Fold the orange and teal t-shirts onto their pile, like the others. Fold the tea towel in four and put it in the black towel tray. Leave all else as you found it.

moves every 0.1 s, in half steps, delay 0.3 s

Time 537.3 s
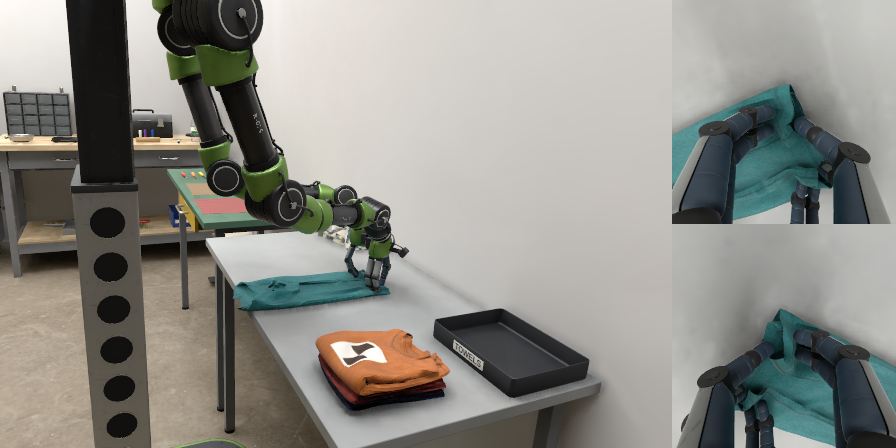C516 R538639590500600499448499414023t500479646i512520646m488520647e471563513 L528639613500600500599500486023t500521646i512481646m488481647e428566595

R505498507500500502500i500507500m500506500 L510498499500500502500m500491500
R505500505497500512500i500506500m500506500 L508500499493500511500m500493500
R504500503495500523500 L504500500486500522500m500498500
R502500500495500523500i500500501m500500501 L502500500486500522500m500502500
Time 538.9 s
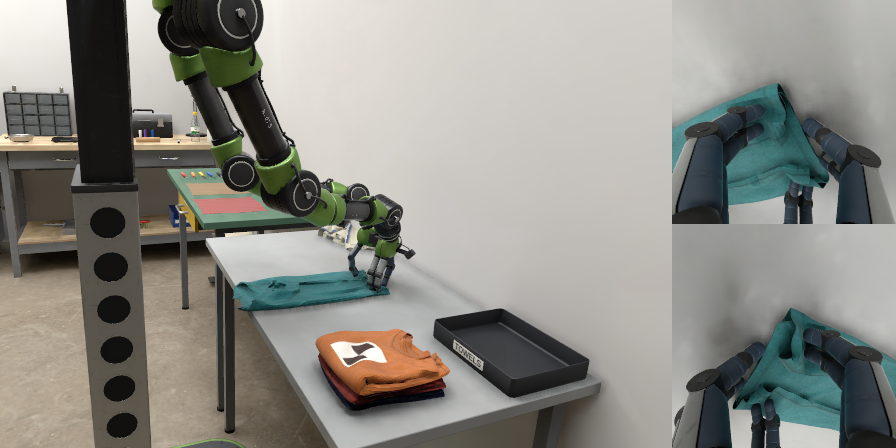C516 R540639592488599496449491415042t500470645i512529647m488530646e479558519 L530639613489599493598509485042t500530645i512471646m488471646e437563597

R495506491498500504500t500513497i500490498m500491498 L490504501t500488497i500508498m500508498
R495504491499500506500t500513497i500490498m500491498 L490502501497500504500t500488497i500510498m500509498
R495502491t500509497i500491498m500492498 L490502501t500491498i500509499m500508499
R495502493501500506500t500507499i500492499m500493499 L492500501496500502500t500493499i500507499m500507499
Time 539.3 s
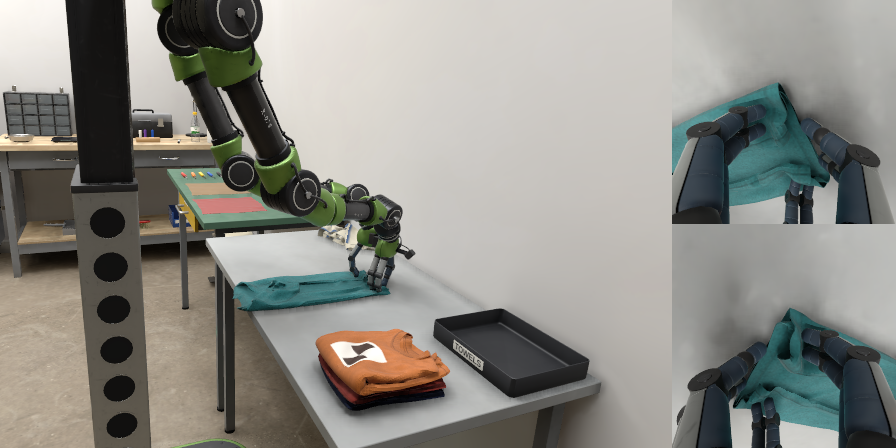C516 R540639592488599497449491414038t500472645i512527647m488527646e479558519 L530639613490599493599509485038t500527645i512472646m488473646e437563597

R495500493t500505499i500493499m500494499 L492500501496500502500t500495499i500506499m500506499
R495500493501500506500t500504500m500495500 L492500501497500504500t500495499i500506499m500506499
R495500493t500504500i500495500m500496500 L492500501497500504500t500496499
R495502493500498504500t500504500i500495500m500496500 L492500501t500496500i500504500m500504500
